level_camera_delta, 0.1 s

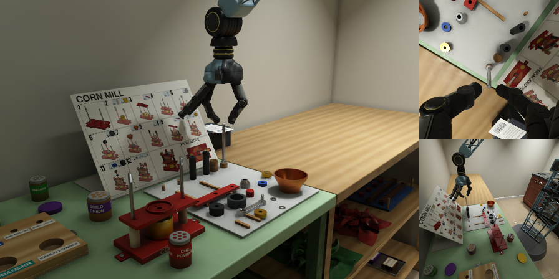R 40 259 1134, 0 100 0, -97 0 24, 23, tips 0 -24 176, 30 124 158, 0 22 178, -30 119 162. Camera 431, 0 28 96, 100 1 0

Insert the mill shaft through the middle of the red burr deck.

R500522501500500500501t500500500i500502499m500500500r500505496
